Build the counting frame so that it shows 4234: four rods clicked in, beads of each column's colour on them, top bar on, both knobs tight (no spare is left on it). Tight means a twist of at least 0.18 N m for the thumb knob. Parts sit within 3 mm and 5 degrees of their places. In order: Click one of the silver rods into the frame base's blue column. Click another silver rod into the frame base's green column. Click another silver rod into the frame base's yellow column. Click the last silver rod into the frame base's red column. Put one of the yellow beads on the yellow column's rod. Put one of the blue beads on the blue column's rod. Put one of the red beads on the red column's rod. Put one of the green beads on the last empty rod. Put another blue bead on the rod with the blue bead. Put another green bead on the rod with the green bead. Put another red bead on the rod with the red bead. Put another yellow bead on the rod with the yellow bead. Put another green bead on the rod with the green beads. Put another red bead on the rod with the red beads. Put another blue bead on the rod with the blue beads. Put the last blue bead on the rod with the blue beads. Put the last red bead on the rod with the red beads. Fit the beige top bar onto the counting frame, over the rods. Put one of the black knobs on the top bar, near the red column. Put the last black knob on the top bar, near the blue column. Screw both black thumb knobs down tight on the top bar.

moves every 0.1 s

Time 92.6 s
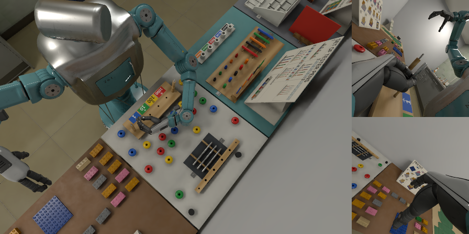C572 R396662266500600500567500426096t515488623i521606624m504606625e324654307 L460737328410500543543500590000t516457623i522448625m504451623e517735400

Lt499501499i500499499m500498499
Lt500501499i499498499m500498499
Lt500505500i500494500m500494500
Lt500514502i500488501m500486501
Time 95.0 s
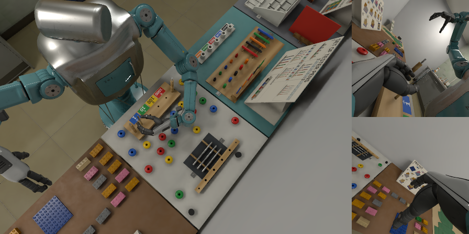C572 R397662266500600500567500426096t515488623i521606624m504606625e324654307 L462735326410501543543500590022t515471625i521434625m504435625e517734398

Lt500495500i500504500m500505500
Lt500495500i500505500m500505500
Lt500494500i500505500m500505500
Lt500494500i500505500m500505500
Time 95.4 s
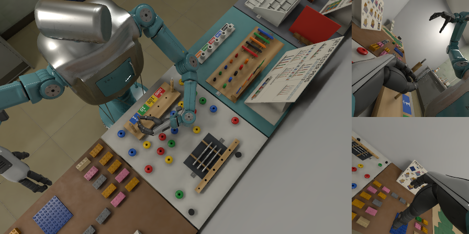C572 R397662266500600500567500426096t515488623i521606624m504606625e324654307 L462736326410501543543500590011t516465625i521439625m504440626e517734399

Lt500494500i500505500m500505500
Lt500499499i500505500m500506500
Li500505500m500503500
Li500506500m500500499
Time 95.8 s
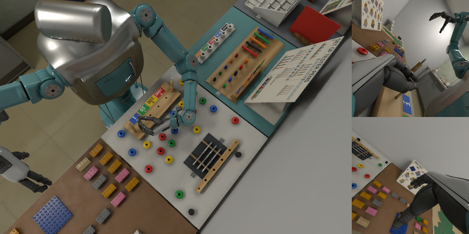C572 R397662266500600500567500426096t515488623i521606624m504606625e324654307 L462736326410501543543500590005t516464625i521444626m504445626e517734398

Lt500492498i500501499m500502498
Lt501487497i499503498m500503498
Lt501483495i499506496m500505498
Li499508497
Lt501486495i500508497m500506498
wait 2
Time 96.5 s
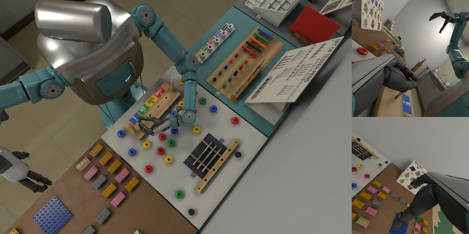C572 R397662266500600500567500426096t515488623i521606624m504606625e324654307 L462735326410501543543500590002t515461625i521445625m503445626e517734399

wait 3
Lt503476490i499514494m501509496
Lt505464482i498522489m501513493
Lt505461478i497524487m501514492
L499501500t505468482i498518490m501511494
L499506501t506476487i498515492m502506497e501499501
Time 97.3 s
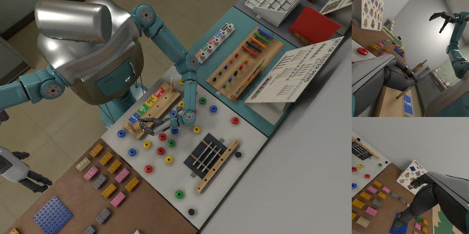C572 R397662266500600500567500426096t515488623i521606624m504606625e324654307 L463736326410501543543500590000t513452622i521449624m502451622e517734398

L499510500t505481491i498512494m502503499
L499509500t504486493i499510495m502502499
Lt503490496i498507497m501501500
Lt503491496i500507497
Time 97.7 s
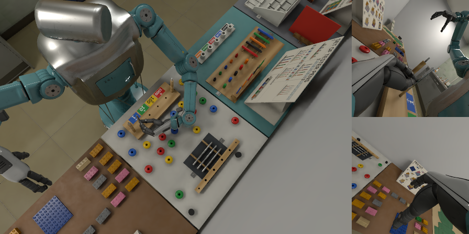C572 R397663266500600500567500426096t515488623i521606624m504606625e324654307 L463738326410501543543500590000t514453622i521448624m504450623e517734398

Lt502496499i499504499m501500500
hold
Lt502494498i499506498m500501500
hold
Lt501500499i500501499m500496501
Lt501513501i500491500m500489501
Lt501521502i500484501m500483502
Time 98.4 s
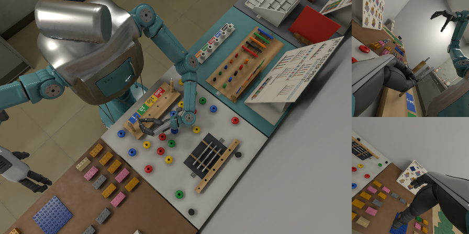C572 R397662266500600500567500426096t515488623i521606624m504606625e324654307 L462739326410501543543500590002t515460623i521443625m504443624e517734398

Lt501520502i500485501m500484501
L500500500
hold
hold
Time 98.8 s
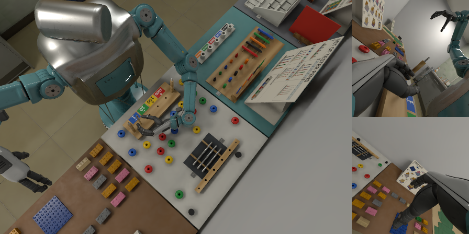C572 R397662266500600500567500426096t515488623i521606624m504606625e324654307 L462739326410501543543500590031t515476625i521430626m504430625e517734398

hold
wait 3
L498496501
L496491502500500501500
L496490502
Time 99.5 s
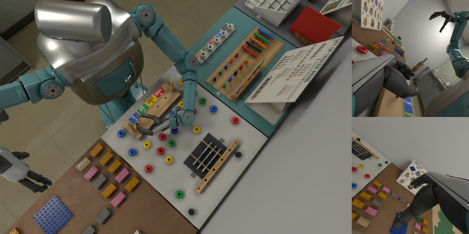C572 R397662266500600500567500426096t515488623i521606624m504606625e324654307 L461736326410500543543500590031t515476625i521430626m504430625e517734399

L497492502
L498495501
hold
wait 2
Lt500493500i500506500m500505500
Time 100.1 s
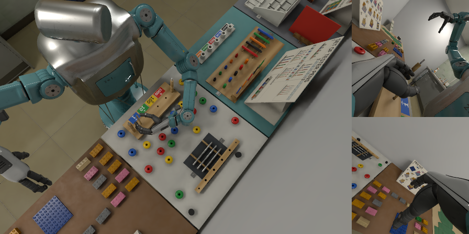C572 R397662266500600500567500426096t515488623i521606624m504606625e324654307 L460735327410500543543500590031t515476625i521430626m504430625e518734399

hold
Li500506500m500505500
Lt500495500i500506500m500505500
Lt500496500i500506500m500505500
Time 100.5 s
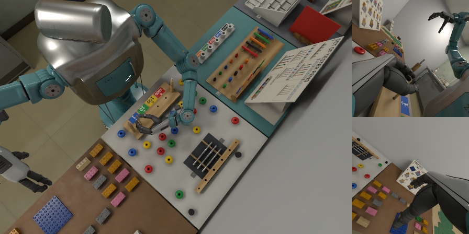C572 R397662266500600500567500426096t515488623i521606624m504606625e324654307 L460735327410500543543500590019t515470625i521436626m504435625e518734399

Lt500495500i500506500m500505500
Lt500495500i500506500m500505500
Lt500495500i500506500m500505500
Lt500495500i500507500m500505500
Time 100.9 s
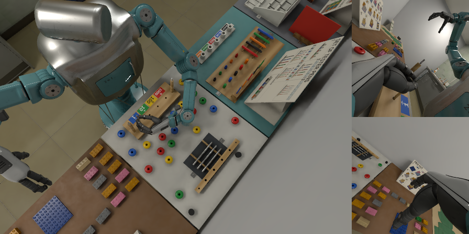C572 R397662266500600500567500426096t515488623i521606624m504606625e324654307 L460735327410500543543500590007t516465625i521443626m504441625e518734399

Lt499500500i500502499m500505500
Lt500496498i500505498m500501499
Lt500491497i499508497m500501499
Lt501485495i499511496m500502498
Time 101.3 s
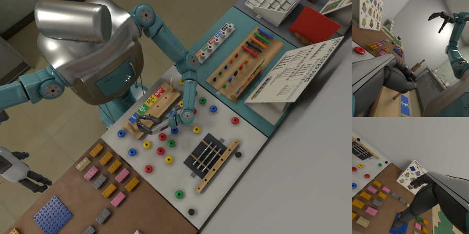C572 R396662266500600500567500426096t515488623i521606624m504606625e324654307 L460735327410500543543500590004t515464625i522445626m504444625e518734399

Lt501485495i499512496m500504498
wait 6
Lt501489497i498510496m500503499
Lt501491497i498508497m500502499
Lt501492498
L500499500t501493498i499507497m500501499
L499497500t501494499i500506498
L499495500m500501500
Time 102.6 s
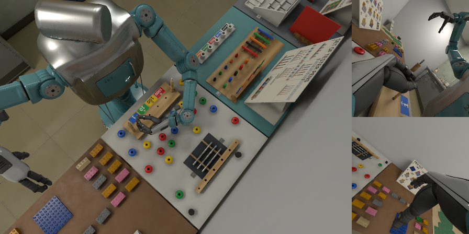C572 R397663266500600500567500426096t515488623i521606624m504606625e324654307 L460734327410500543543500590004t515464625i521445626m504444625e518733399

L499494501t501495498i500505498
L499493501
Lt503494499
Li499504499
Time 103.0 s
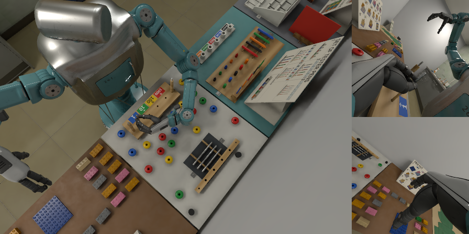C572 R397662266500600500567500426096t515488623i521606624m504606625e324654307 L460732327410500543543500590005t514464625i521445626m504444625e518733400

Lt503495499
hold
Lt502496499i500504499m500500499
L500499500t501499500i500501500m500500499
Lt500501500i500499500m500499500
L501499500t500501500i500499500
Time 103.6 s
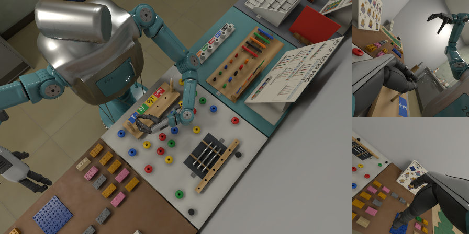C572 R397662266500600500567500426096t515488623i521606624m504606625e324654307 L460732327410500543543500590006t514465625i521444627m504444625e518733400

L501499499t500502500i500498500m500498501
L505496498t500503500i500497499m500497500
L509492496t500504500i500494499m500495500
L514483493501499500500t501502499i500496499m500497500
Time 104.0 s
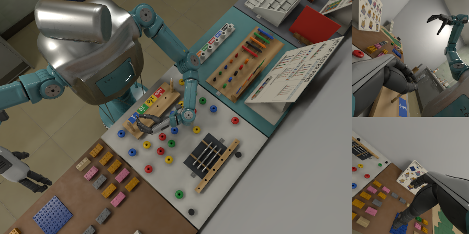C572 R397662266500600500567500426096t515488623i521606624m504606625e324654307 L461731326410500543543500590011t514467625i521442626m504441625e519732399

L518475491501499499500t501500499m500499500
L522479490500495494500
L524489488500491488500t501499500e517478504
L523498489500490485500e517478507
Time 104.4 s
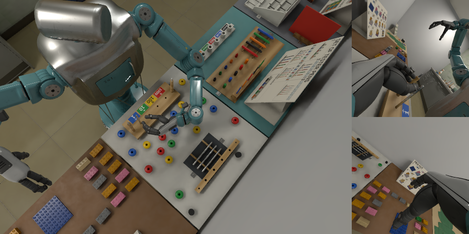C572 R396663266500600500567500426096t515488623i521606624m504606625e324654307 L469723322408505538538497592014t515468624i521439625m504439625e524724398

L521502490501489485500i500501500e515481508
L520504490501489485500
L520504490501489485500
L519504491500489485500
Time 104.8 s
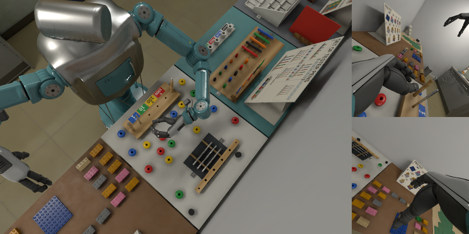C572 R397662266500600500567500426096t515488623i521606624m504606625e324654307 L478724317406525524522489597013t515467624i521440625m504439625e529717401

L518504491500489484500
L518504491500489484500
L517504491501489485500
L517504492501489485500
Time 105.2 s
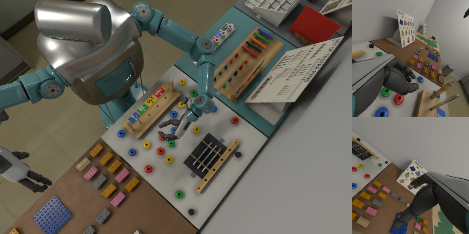C572 R397662266500600500567500426096t515488623i521606624m504606625e324654307 L487727312413548508501485599013t515467624i521440625m504439625e533710404

L516503492500489484500
L516503492500489484500e507478505
L516504491501489485500e506477503
L515504491501489485500
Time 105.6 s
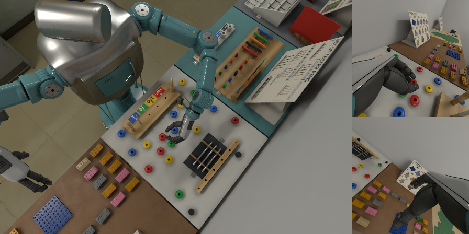C572 R397662266500600500567500426096t515488623i521606624m504606625e324654307 L494729309424565496484486598013t515467624i521440625m504439625e536701406

L515504491500489485500
L515504492500489484500
L515504492501489484500
L514504491501489485500
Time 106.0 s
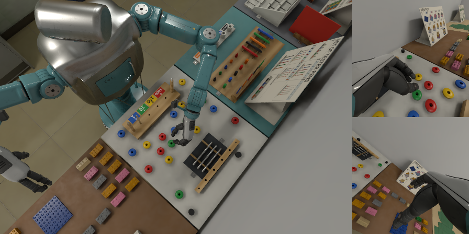C572 R397662266500600500567500426096t515488623i521606624m504606625e324654307 L501732304442580486466492594013t515467624i521440625m504439625e537694405

L515505491501489485500
L515505491500489484500
L515504490500489484500
L515505490500489485500
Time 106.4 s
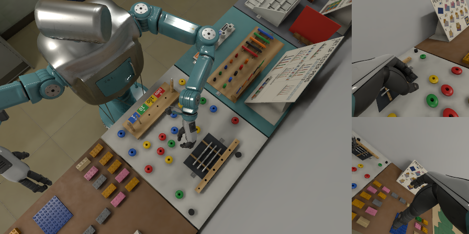C572 R397662266500600500567500426096t515488623i521606624m504606625e324654307 L509734300467592478448502586013t515467624i521440625m504439625e536690401

L515506490501489485500
L516506490501489484500
L516506489501489484500
L517506489500489484500e489496480
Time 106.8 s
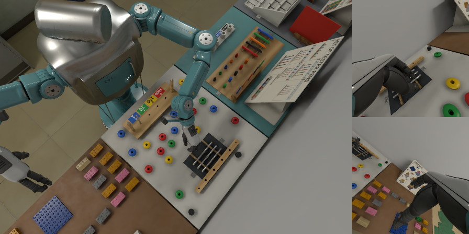C572 R397662266500600500567500426096t515488623i521606624m504606625e324654307 L517737295492597476437514576013t515467624i521440625m504439625e532689394

L517507489500489484500
L518506488500489485500
L517509488501489486500
L514516490501492489500
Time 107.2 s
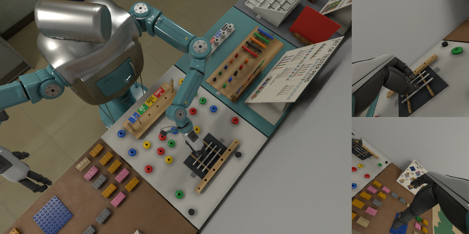C572 R397662266500600500567500426096t515488623i521606624m504606625e324654307 L525740290517596477430528566013t515467624i521440625m504439625e527689386

L510523493500495492500
L506523496
L502517498
L500509500
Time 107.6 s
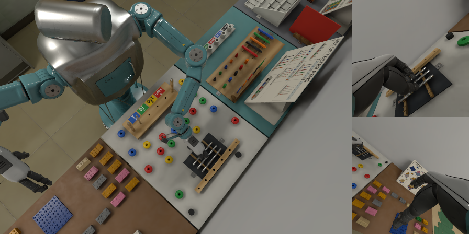C572 R397662266500600500567500426096t515488623i521606624m504606625e324654307 L528748288524595478429533562013t515467624i521440625m504439625e524695382

hold
hold
hold
L501504499e498498497
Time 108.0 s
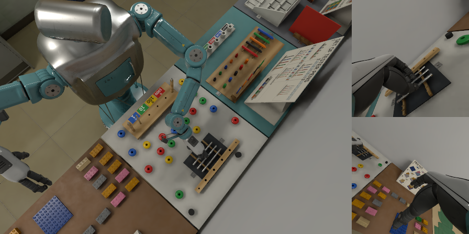C572 R397662266500600500567500426096t515488623i521606624m504606625e324654307 L528749288524594478429533563013t515467624i521440625m504439625e524695382

L502508497500500499500
L503511496
L504513497
L504512498
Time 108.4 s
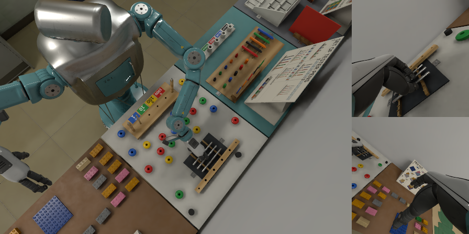C572 R397663266500600500567500426096t515488623i521606624m504606625e324654307 L530754287525594478429533562013t515467624i521440625m504439625e522697381

L502509498
hold
hold
L501500500
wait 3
L500501500t500495500i500505500m500505500
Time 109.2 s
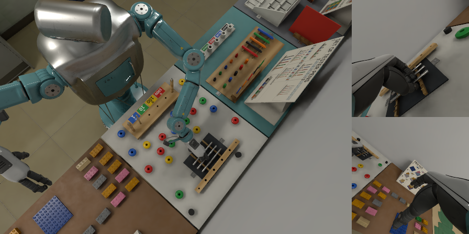C572 R397662266500600500567500426096t515488623i521606624m504606625e324654307 L530756286525594478429533563013t515467624i521440625m504439625e522698380

L500502499
L500502499t500495500i500505500m500505500
Lt500501500i500506500m500505500
Li500501500m500505500
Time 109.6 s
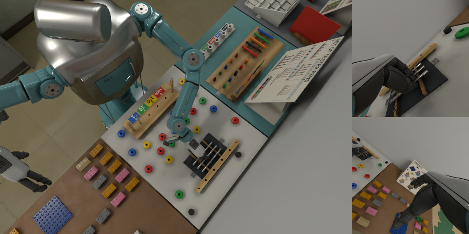C572 R396662266500600500567500426096t515488623i521606624m504606625e324654307 L530756286525594478429533563005t515464625i521444626m504444625e521699380

L501500500t501494498i500503498m500501499
L500494500t501487496i500505497m500501498
L499484501500500501500t502483495i499508497m500502498
L497472503500501502500t501485495m500504498
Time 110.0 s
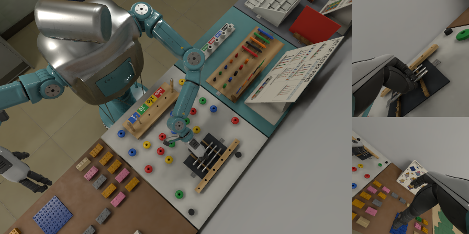C572 R397663266500600500567500426096t515488623i521606624m504606625e324654307 L530754286525594478429533563004t515463624i521445625m504445625e522697381

L494467506500503505500t501487496i499509497e511479510
L490472510501507509500t501488496e515480517
L485482514501511513500e518486523
L483489517501512515500
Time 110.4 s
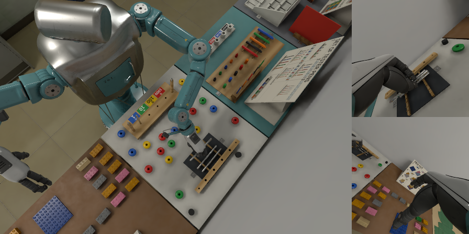C572 R396663266500600500567500426096t515488623i521606624m504606625e324654307 L526743289514596477431526568003t515462624i521445626m504445625e528690387

L483491517502512516500
L484491515502512516500
L485492515501513516500
L486493515501513516500
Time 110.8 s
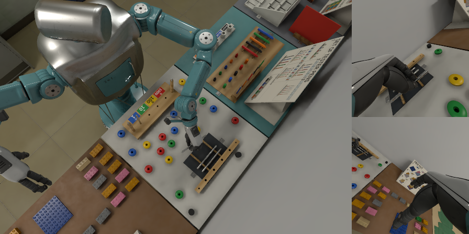C572 R396662266500600500567500426096t515488623i521606624m504606625e324654307 L518738297485597479442509581003t515462624i521445626m503445625e534688397

L486494514502512515500
L486494513502512515500
L486494513501512516500
L486494513501513516500
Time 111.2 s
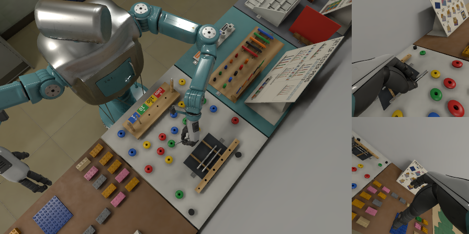C572 R396662266500600500567500426096t515488623i521606624m504606625e324654307 L510735303461591486457496590003t515462624i521445626m503445625e537690404

L487494512501513515500
L486495512502512515500
L486495512502512516500
L486495512502512516500
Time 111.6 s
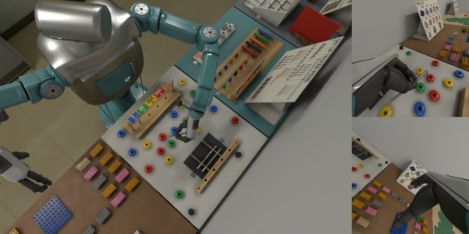C572 R396662266500600500567500426096t515488623i521606624m504606625e324654307 L504733309440580497476486596003t515462624i521445626m503445625e537695406

L487495512501512515500
L486495512501513515500
L485495512501513515500
L485495512502512516500e496511495
